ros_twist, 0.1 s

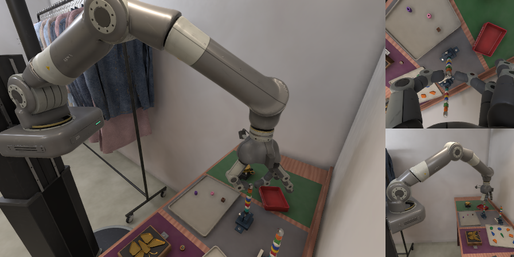R 740 -107 1037, 0 0 -100, 97 25 0, 19, tips 0 -23 157, 30 108 170, 0 20 160, -30 109 169. Base. Camera 588 -534 1431, -6 90 -42, 100 6 0

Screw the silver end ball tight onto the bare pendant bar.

twist: {linear: {x: -0.008, y: 0.005, z: 0.001}, angular: {x: 0.01, y: -0.01, z: 1.92}}
gripper: {position: 0.020}
thumb: {thumb_x: 0.000, thumb_y: 0.000, thumb_z: 0.000}
index: {index_x: 0.000, index_y: 0.024, index_z: -0.020}
middle: {middle_x: 0.000, middle_y: 0.000, middle_z: 0.000}
ring: {ring_x: 0.000, ring_y: 0.050, ring_z: -0.031}
cmd_vel: {linear: {x: 0.000, y: 0.000}, angular: {z: 0.00}}
